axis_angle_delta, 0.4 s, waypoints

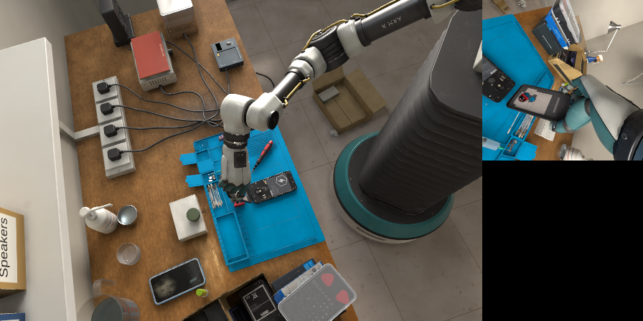R 553 -521 154, 35 -32 -88, 69 72 2, 48, tips 15 3 124, 15 88 125, 7 43 67, -10 41 60, -22 41 54. Camera 760 -298 991, -31 -25 -92, -46 88 -8

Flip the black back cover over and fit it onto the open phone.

position: 0.3 -0.1 -1.2; rotation: 0.86 0.50 0.07 0.2; gripper: 3.2; thumb: 0.0 0.5 0.0; index: 0.0 -0.6 0.0; middle: 0.0 0.0 0.0; ring: 0.0 0.0 0.0; little: 0.0 0.0 0.0
